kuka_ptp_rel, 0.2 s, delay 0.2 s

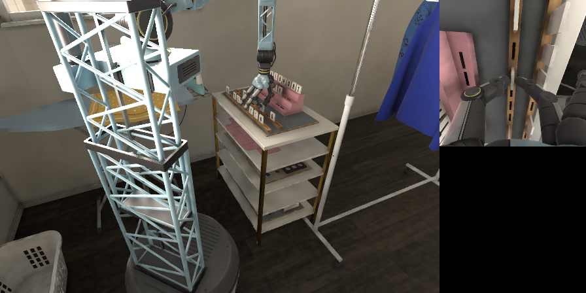R joints 30 67 17 95 -39 25 -124, 699 -198 73, -1 0 -100, -73 68 1, 8, tips 0 -17 176, 30 125 157, 0 14 178, -30 124 157. Torso joints 756. Base. Camera -605 -570 709, 73 37 -57, 43 -90 -4

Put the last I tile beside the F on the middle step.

GRIP(0.0)
SET_thumb({thumb_x 0.0, thumb_y -1.9, thumb_z -0.9})
SET_index({index_x 0.0, index_y -0.1, index_z 1.1})
SET_middle({middle_x 0.0, middle_y 0.7, middle_z -1.8})
